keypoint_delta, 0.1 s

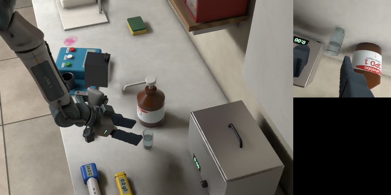R -61 1068 926, 75 60 28, -37 2 93, 60. Camera 1175, -1 71 70, 100 1 0

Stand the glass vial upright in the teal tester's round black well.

R500506498503494507502490506
